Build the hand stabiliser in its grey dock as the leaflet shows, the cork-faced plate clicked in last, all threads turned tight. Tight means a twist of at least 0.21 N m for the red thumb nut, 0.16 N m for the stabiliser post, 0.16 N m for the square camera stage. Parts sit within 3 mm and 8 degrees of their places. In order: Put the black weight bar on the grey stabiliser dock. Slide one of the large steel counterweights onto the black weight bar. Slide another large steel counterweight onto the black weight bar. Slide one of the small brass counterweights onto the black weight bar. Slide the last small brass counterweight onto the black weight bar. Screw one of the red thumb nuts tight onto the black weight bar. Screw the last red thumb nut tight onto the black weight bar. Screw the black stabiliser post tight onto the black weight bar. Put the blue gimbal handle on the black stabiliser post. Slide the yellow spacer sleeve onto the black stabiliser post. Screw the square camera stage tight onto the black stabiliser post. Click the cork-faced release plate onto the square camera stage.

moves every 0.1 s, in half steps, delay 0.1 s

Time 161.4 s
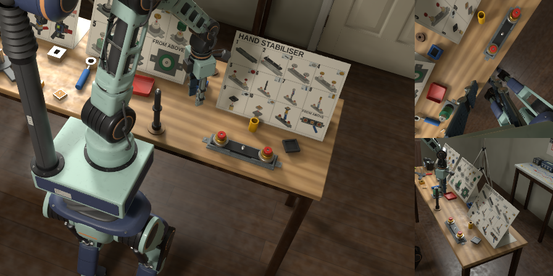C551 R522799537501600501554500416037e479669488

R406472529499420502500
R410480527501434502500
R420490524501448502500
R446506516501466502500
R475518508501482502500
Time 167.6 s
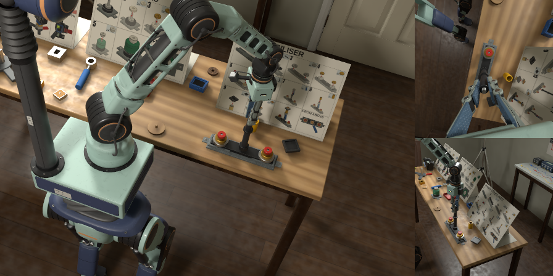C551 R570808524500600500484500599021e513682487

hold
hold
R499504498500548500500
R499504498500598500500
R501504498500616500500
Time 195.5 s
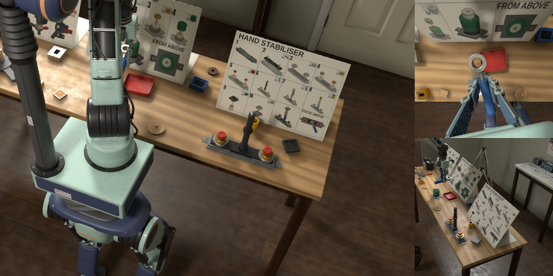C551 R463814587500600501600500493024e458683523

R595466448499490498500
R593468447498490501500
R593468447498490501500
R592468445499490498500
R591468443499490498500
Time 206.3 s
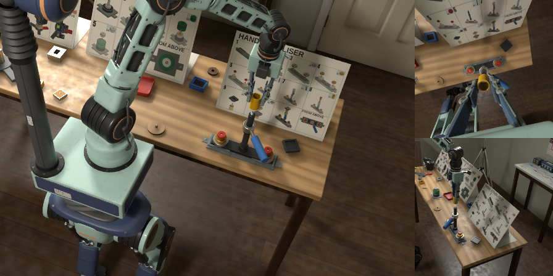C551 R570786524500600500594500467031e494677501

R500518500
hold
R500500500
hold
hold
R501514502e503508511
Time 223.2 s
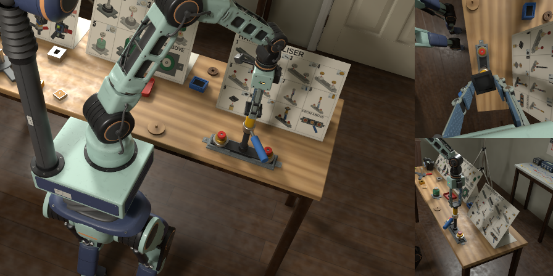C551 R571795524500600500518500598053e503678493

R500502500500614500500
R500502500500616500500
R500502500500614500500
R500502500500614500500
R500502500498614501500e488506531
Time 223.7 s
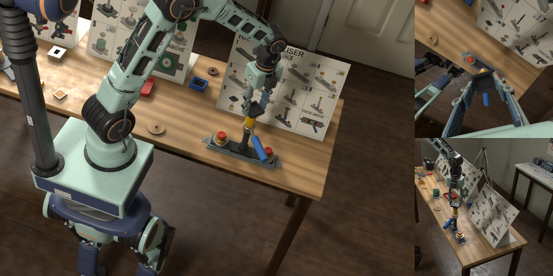C551 R571795524500600500592500539053e501678497

R500502500498616501500
R500502500500616500500
R502504499500614500500
R502504499500614500500
R502504499500616500500
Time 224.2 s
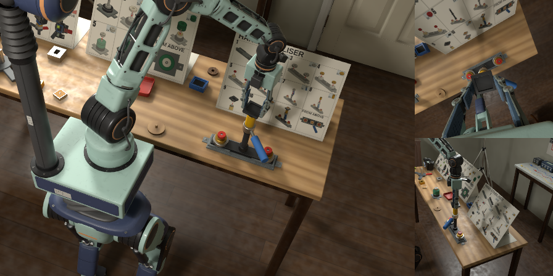C551 R571795524500600500579500438053e498680504

R502504499500614500500e488512535
R502504499500614500500
R502504499500616500500
R502504499500616500500
R503504497500614500500
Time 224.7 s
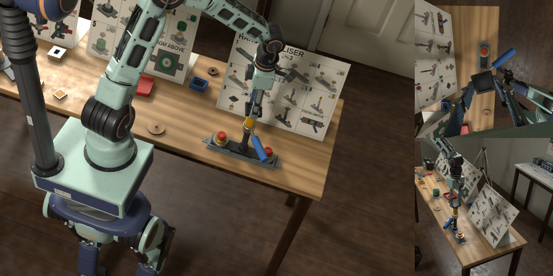C551 R570795524500600500483500401053e494683513

R503504497500614500500
R501504498500616500500e488526541
R501504498498614501500
R501506498498614501500
R501506498498606501533
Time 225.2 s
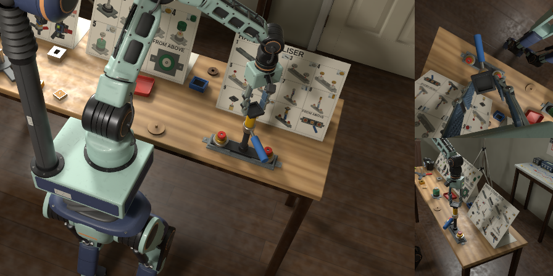C551 R570795524500600501405500467053e490688522

R501504498498568501500
R502504499498526501500
R500500500500504500500
hold
hold
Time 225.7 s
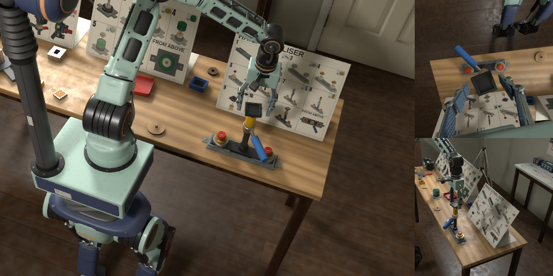C551 R571796524500600500402500519086e489692527

R500500500500492500500
R500500500500452500500
R502500499500410500500
R502500499500390500500e513478467
R500500500500386500500
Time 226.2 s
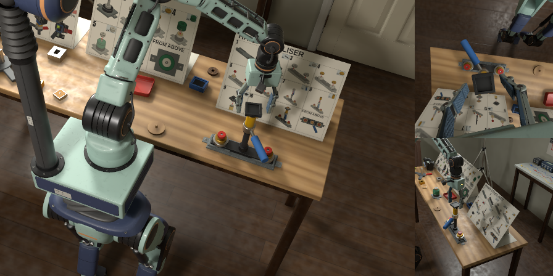C551 R571796524500600500401500484086e490689524

R500500500500384500500
R500498500500386500500
R500498500500386500500
R498498501500386500500
R500500500502386499500
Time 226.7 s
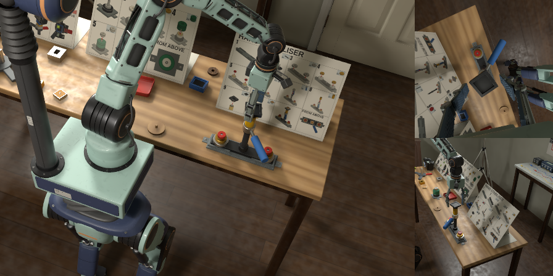C551 R571796524500600500467500406086e494684514

R500500500502386499500e511490474
R500500500500386500500
R500500500500386500500
R502500499500388500500
R500498500500388500500
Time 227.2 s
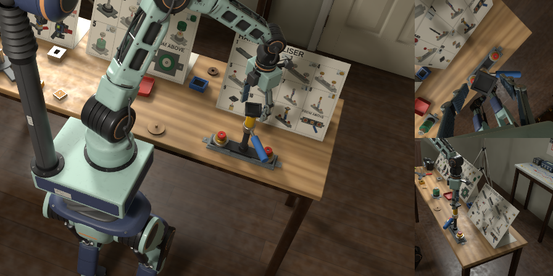C551 R571796524500600500568500426086e497681506

R498498501500386500500
R500500500500386500500
R500500500500386500500
R500500500502386499500
R500500500502386499500
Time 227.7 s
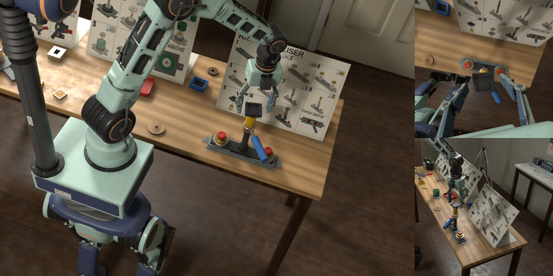C551 R571796524500600500597501523086e501679499

R500500500500386500500
R500500500500386500500
R500500500500394500460
R499500498502434499460
R500500500502476499460
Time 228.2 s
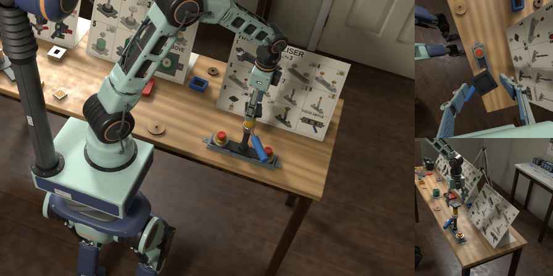C551 R571796524500600500528500596086e504678493

R500500500500498500460
R500500500500502500460
R500500500500500500490
R499500498500500500490
R500500500500500500490
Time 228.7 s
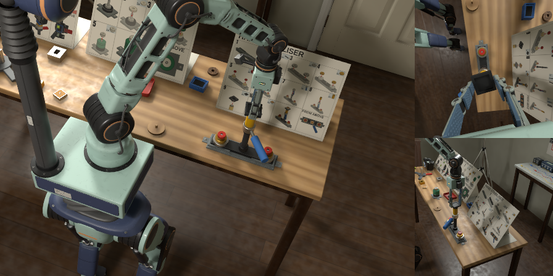C551 R571796524500600500518500598054e504678492

hold
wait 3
R499500498500548500500e491500517
R499500498500596500500
R498502501498614501500
R500502500498614501500
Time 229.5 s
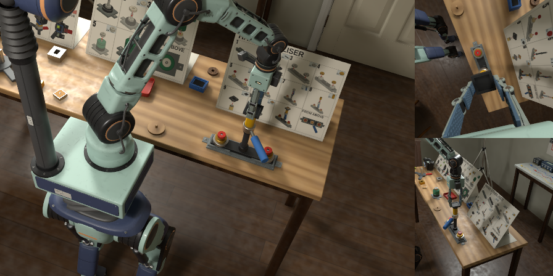C551 R571796524500600501550499587053e502678495

R498502501500614500500
R500502500500614500500
R500502500501616502500
R500502500501614502500
R500502500500614500500
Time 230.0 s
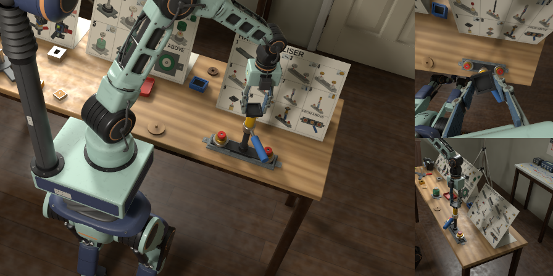C551 R571796524500600500600500497053e499679500

R500502500500616500500
R502502501501614502500
R502502499501614502500e490512535
R502502499500616500500
R502502499500614500500
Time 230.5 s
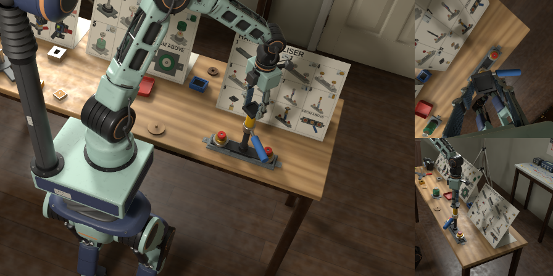C551 R570796524500600500546500411053e496681508

R502502499500614500500
R502504499500614500500
R504504499500616500500
R503504497500612500500
R503504497498616501500e486524542
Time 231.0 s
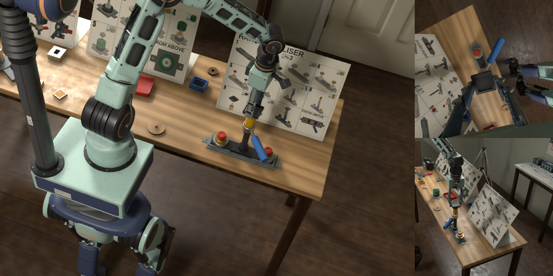C551 R570796524500600500444500417053e493684516

R501504498498616501500
R501504498498614501500
R501504496498606501533
R501504498498568501500
hold
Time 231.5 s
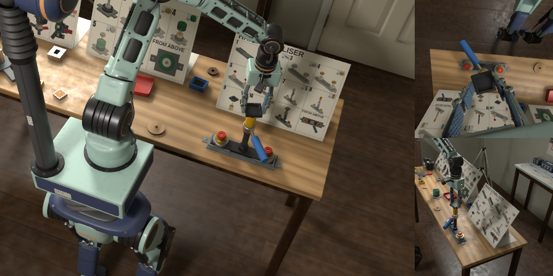C551 R571796524500600500400500508056e490690526

R500500500500504500500
hold
hold
R500500500500490500500
R500500500500452500500e505492488
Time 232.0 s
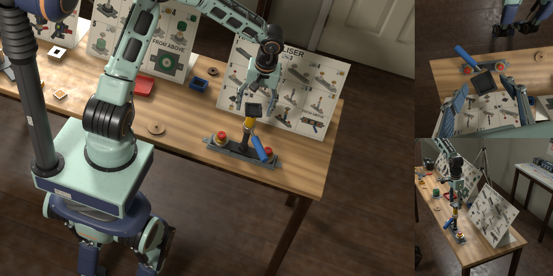C551 R571796524500600500402500519086e489691527

R500500500500410500500
R500500500500388500500
R499498498500386500500
R500498500500386500500
R500500500500386500500
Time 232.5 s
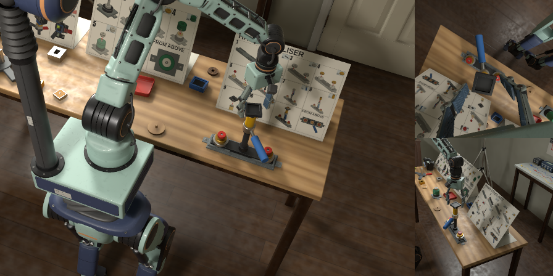C551 R571796524500600500417500445086e492687520

R500500500500386500500
R500500500500386500500e510486472
R500500500500386500500
R500500500500386500500
R500498500502386499500
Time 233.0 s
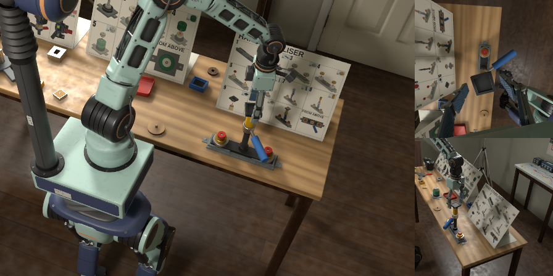C551 R571796524500600500509500400086e495682511

R500498500502386499500
R500500500500386500500
R500500500500386500500
R500500500500386500500
R499500498500386500500
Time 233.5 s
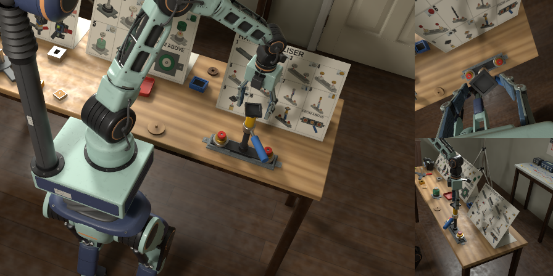C551 R571796524500600500592500460086e499680502

R500500500500386500500e507496481
R500498500500386500500
R500498500500386500500
R502500499502384499500
R500500500502386499500
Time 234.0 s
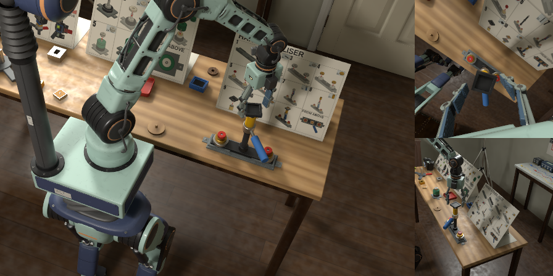C551 R571796524500600500579501562086e502679497

R500500500500394500460
R500500500500432500460
R500500500500476500460
R500500500500498500460
R500500500500502500460
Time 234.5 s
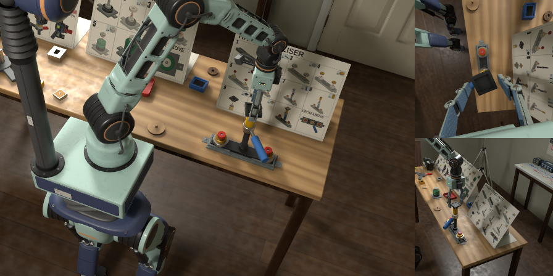C551 R571796524500600500518500598069e504678492

R499502498500500500460
R499502498500500500490
R499502498500502500490
R500502500500502500490
hold
